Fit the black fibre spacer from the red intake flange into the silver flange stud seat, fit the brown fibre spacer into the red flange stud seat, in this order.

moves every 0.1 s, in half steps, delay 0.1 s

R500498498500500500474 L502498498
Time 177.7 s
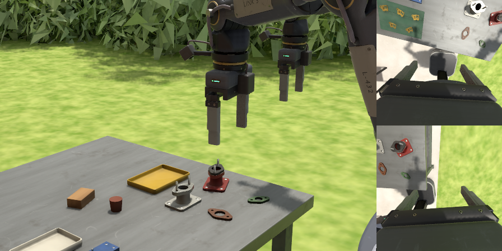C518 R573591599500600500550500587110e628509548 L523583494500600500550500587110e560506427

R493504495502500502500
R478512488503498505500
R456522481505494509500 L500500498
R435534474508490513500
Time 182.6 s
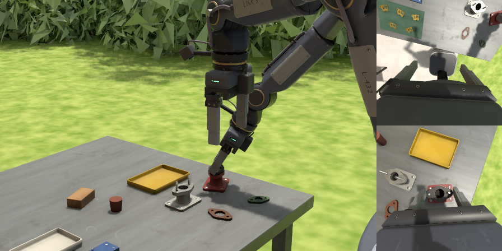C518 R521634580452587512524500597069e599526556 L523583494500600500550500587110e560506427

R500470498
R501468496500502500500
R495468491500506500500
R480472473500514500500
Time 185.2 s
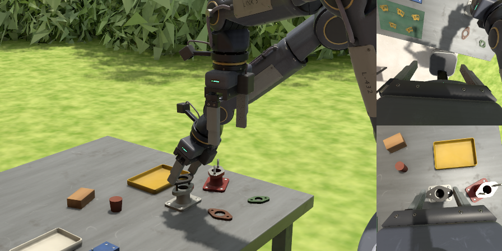C518 R499631553462587532563500577069e577530510 L523583494500600500550500587110e560506427

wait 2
R502506500
R502512500
R502516500
R502516500
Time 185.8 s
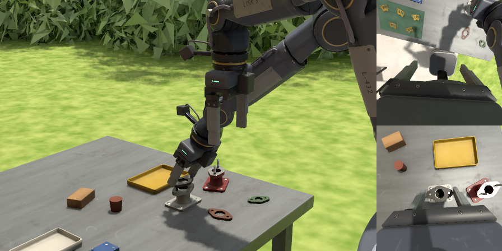C518 R499633553462587532563500578069e577531510 L523583493500600500550500587110e560506427

R502512500
R502508500
R502506500
R502502500500500500512
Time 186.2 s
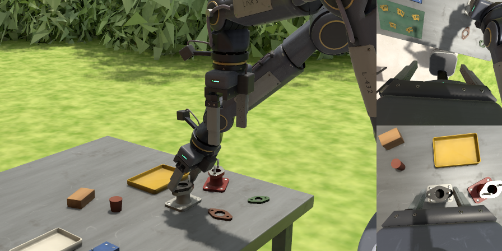C518 R499635553462587531563500578069e575533510 L523583493500600500550500587110e560506427

hold
hold
hold
hold
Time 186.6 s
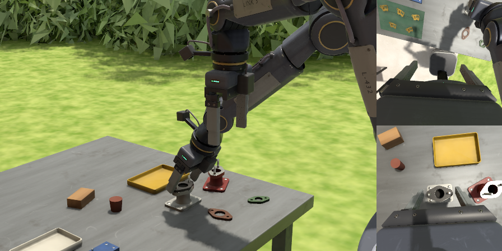C518 R499636553462587531563500578081e575533510 L523583494500600500550500587110e560506427

hold
R502482498
R502466498500498500503
R507458495500490500500
R514462490500482500500
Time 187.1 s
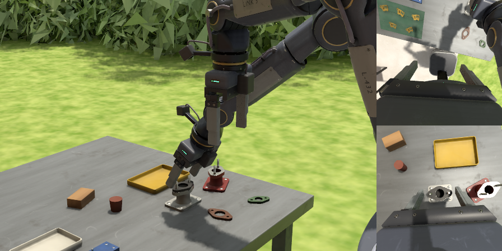C518 R499631553461587531562500578081e577531510 L523583493500600500550500587110e560506427

R520474487500474500500
R525484480500466500500
R530492478500464500500
R528494478500464502500
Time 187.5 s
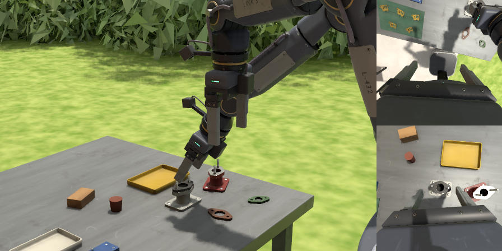C518 R503627550456587522544499590084e584524517 L523583494500600500550500587110e560506427

R528496478500464500500
R526498478500464500500
R526498478500462500500
R527500480498464500500
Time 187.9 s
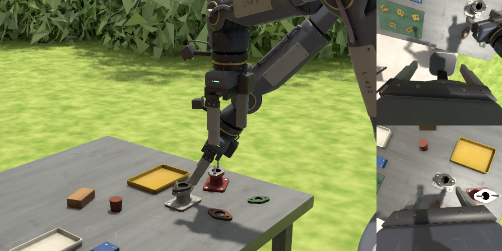C518 R509626545451587510518499598084e591519528 L523583494500600500550500587110e560506427

R527502480498464500500
R526502478500464500500
R523504479500464500500
R523508479500464500500
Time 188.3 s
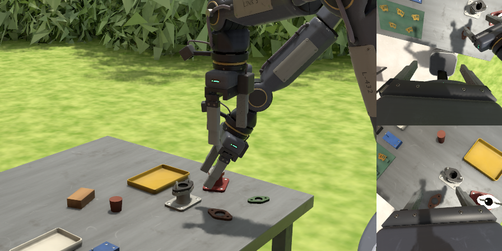C518 R514627540450587496491499600084e597519541 L523583494500600500550500587110e560506427

R523514483498464500500
R521516483498464500500
R519520485500464500500
R517524484500464500500
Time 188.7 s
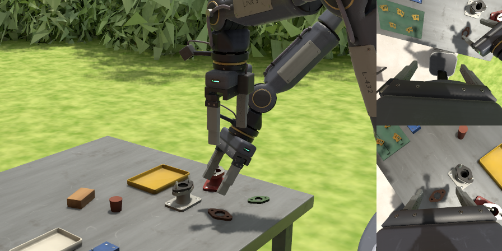C518 R518630537453587483465500594084e601524554 L523583494500600500550500587110e560506427

R514530488498464500500
R509532491498464502500
R507534495500464502500
R505534497500466500500
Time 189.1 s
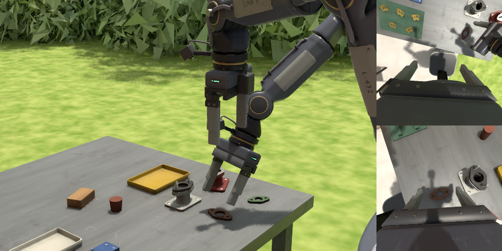C518 R521637535459586470441500581084e602533565 L523583494500600500550500587110e560506427

R505532497500472500500
R502526498500482500500
R502514498
R502504498500498500500
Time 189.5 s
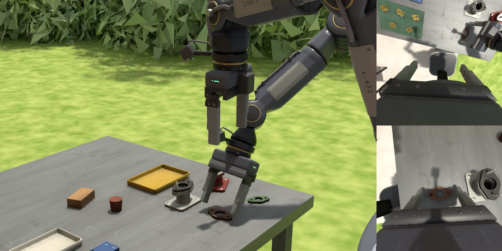C518 R521643535465587464427500569084e600542572 L523583494500600500550500587110e560506427

hold
hold
R500508500
R500516500
R500516500
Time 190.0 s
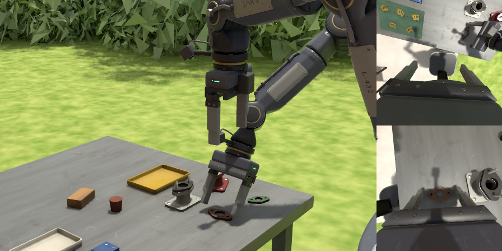C518 R521644535466587464427500569084e600543572 L523583494500600500550500587110e560506427

R500510498
hold
hold
R502498500500500500478
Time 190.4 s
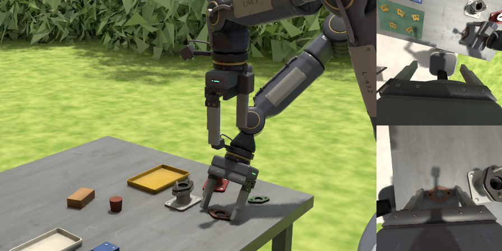C518 R521647535465587464427500569084e598545572 L523583494500600500550500587110e560506427

hold
hold
hold
hold
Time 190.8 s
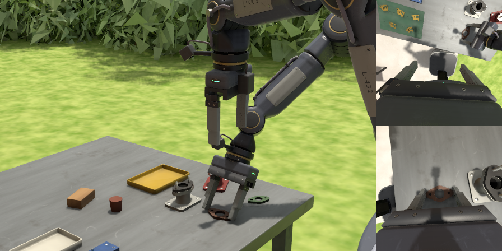C518 R521647535466587464427500569069e599545573 L523583494500600500550500587110e560506427

hold
R500500498500500500492
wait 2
R502484498500504500500
R502466500500508500500
R501446504500518500500
